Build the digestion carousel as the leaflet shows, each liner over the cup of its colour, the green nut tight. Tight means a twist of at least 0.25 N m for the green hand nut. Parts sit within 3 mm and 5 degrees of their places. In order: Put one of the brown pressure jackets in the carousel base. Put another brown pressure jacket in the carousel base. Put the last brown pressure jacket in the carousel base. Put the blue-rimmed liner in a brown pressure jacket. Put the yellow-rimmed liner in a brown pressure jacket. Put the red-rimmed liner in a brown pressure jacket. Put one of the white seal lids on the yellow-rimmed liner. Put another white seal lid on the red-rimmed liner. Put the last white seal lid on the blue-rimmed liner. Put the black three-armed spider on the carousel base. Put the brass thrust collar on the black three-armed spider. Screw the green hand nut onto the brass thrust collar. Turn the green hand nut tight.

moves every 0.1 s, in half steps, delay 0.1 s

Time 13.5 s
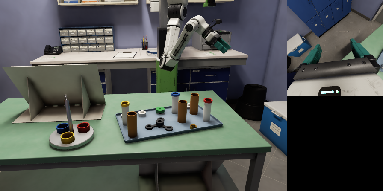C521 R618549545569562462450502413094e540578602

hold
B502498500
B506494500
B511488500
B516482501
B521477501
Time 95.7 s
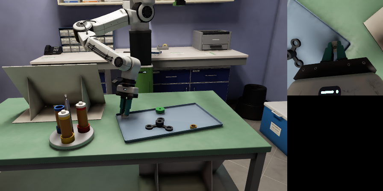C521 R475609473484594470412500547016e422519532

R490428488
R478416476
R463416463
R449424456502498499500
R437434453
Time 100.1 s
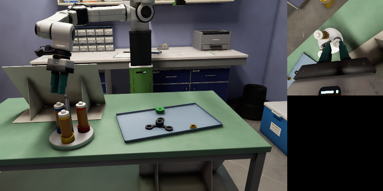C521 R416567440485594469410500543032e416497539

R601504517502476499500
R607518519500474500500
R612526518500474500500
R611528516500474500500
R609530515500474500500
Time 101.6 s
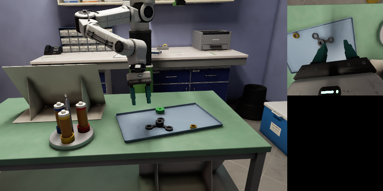C521 R499589451509594467403500474054e431507517

R576558506500484500500
R551550503500490500500
R524536501
R508516501
hold
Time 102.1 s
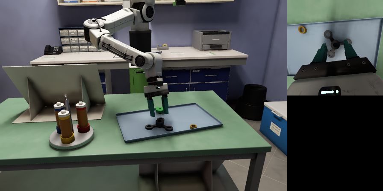C521 R516602452513594469407500462054e442516509

hold
R500518500
R502538499
R500542500
R498532501500500500474
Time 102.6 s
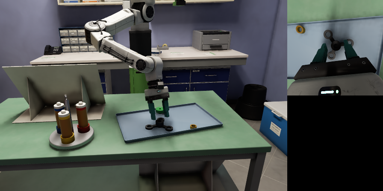C521 R517607452513594469407500462054e443519509

R500518500
R500508500
hold
hold
hold
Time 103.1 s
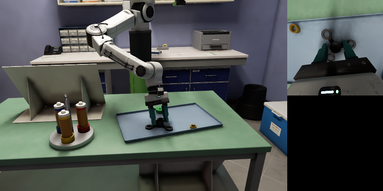C521 R516611452513594469407500462041e444522509

hold
hold
hold
R496478501500500500490
R486454498500502500500
R460438491500508500500
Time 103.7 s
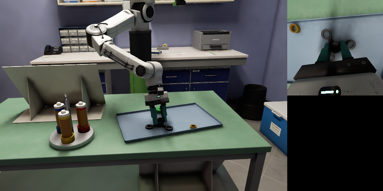C521 R516610452513594469407500462035e443521509

R433434487500516500500
R413438485500522500500
R407442483500526500500
R404446479500528500500
R403446478500528500500
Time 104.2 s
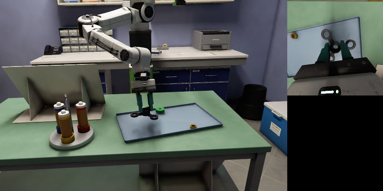C521 R496593448507594467402500479035e430509518

R404446479500528500500
R404446479500528500500
R404444479500526500500
R404444479500526500500
R404442479500528500500
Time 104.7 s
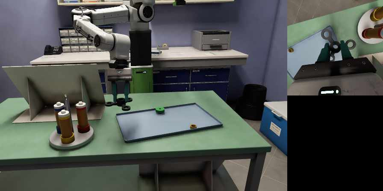C521 R473580443500594466400501502035e424502525

R406444478500528500500
R406444478500528503500
R406446478498528501500
R403448478500528500500
R400456480500526500500
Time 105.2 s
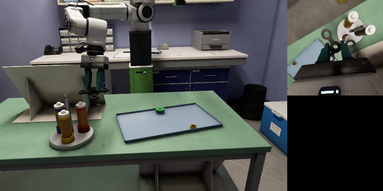C521 R448565437491594467404500527035e420494531

R407470480500522500500
R415490483500516500500
R443512489498508501500
R471524495500504503500
R492520499
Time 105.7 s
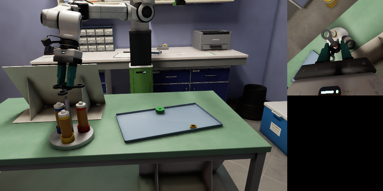C521 R425561433486594469410501543035e420494531

R500508500500500500500
hold
hold
R500500500
R500502500
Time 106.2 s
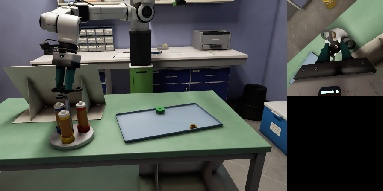C521 R424562433485594469410500544035e420494531

R500506500
R500508500
R500510500
R500510500
R500510500
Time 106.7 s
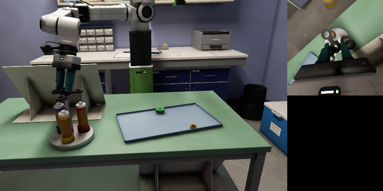C521 R424565433485594469410500544035e420496531

R500510500
R501510502
R501512502
R498512501
R498512501
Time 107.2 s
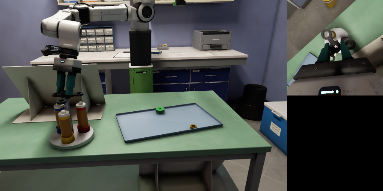C521 R424568433485594469410500544035e420498531

R500510500
R500510500
R500510500
R501510502
R501510502
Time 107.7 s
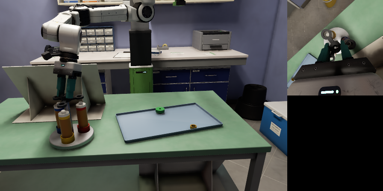C521 R424571433485594469410500544035e420499531

R500510500
R500510500
R501510502
R501510502
R500510500
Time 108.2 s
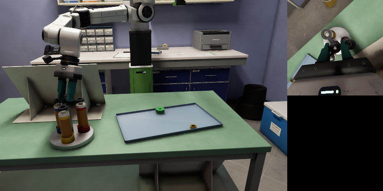C521 R424574433485594469410500544035e420501530

R500512500
R500510500
R500510500
R500510500
hold
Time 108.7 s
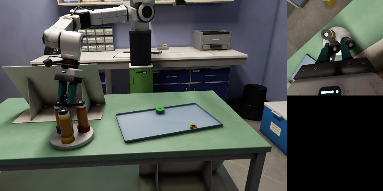C521 R424577433485594469410500544035e421503530

hold
R500502500500500500510
R500502500500500500509
hold
hold
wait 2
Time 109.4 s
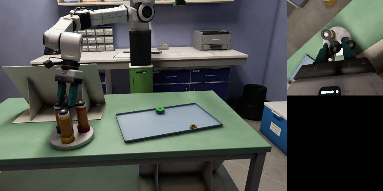C521 R424578433485594469410500544044e421503530

R501496502
R501482502
R501462502
R511444501500500500503
R528434503500496500500
R557446508500492500500
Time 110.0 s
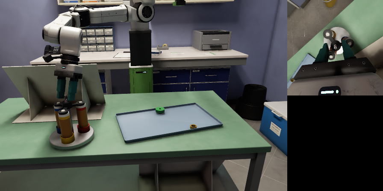C521 R426569433485594469410500543044e420497531

R584470512500488500500e502482496
R604494512500484500503
R608510511500482500500
R610518512500480500500
R610524512500480500500
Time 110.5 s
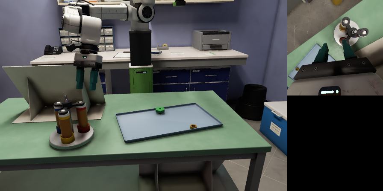C521 R447565435489594467406500533047e421494529

R608528511500482500500
R608530511500482500500
R608530511500480500500
R607532512499480498500
R606532510499482498500
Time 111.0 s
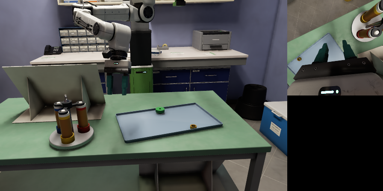C521 R476572438494594466401500516047e428497520

R606534510500482500500
R607534512500482500500
R604534512500480500500
R604536512500480500500
R606536510500482500500
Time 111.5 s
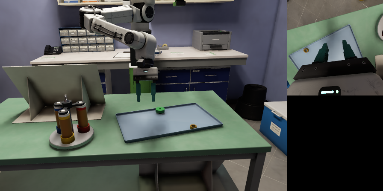C521 R504581441500594465400500499047e439503508

R606538510499482498500
R604538512499482498500
R602540513500482500500
R601542511500482500500
R597548512499482498500
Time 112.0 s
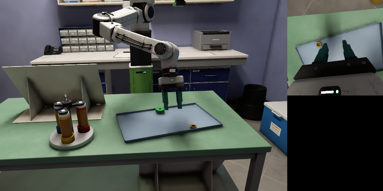C521 R531592444506594465402500482047e457510497

R590552510497486500500
R567550507500492500500
R541542506500496500500
R515524503
hold
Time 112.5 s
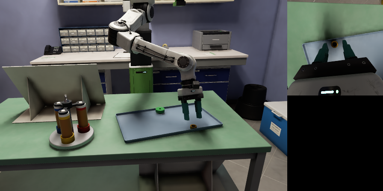C521 R551605446510594466404500472047e473519493

R500500500
hold
R500500500
R499512498
R499530498
R500536500
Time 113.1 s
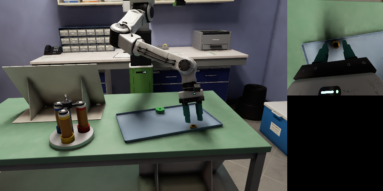C521 R552609446510593466404500472047e475522493

R500530503500500500473
R500518500
R500508500
hold
hold
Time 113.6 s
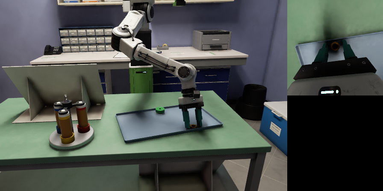C521 R552613446510593466404500471047e476525494

hold
hold
hold
hold
R494480499
R484458500500502500490
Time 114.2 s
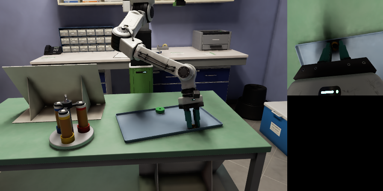C521 R552613446510593466404500471027e475524494

R458444495
R431444491500506500500
R412444489500510500500
R407448490500510500500
R404450489500512500500
